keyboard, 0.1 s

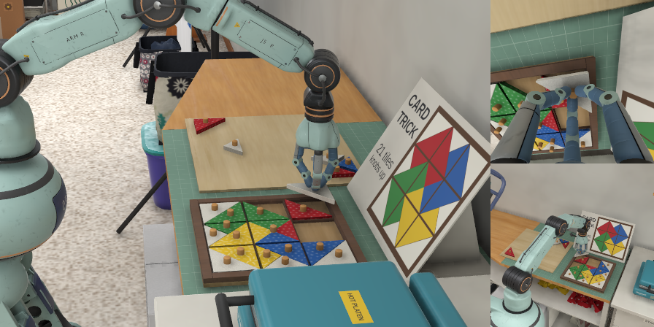R 162 771 1570, 0 100 1, 86 1 -51, 8, tips 0 -10 146, 11 7 146, -10 6 146. Base. Camera 842, 1 42 91, 100 -2 0

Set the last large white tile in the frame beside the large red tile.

> f4 s1 x8
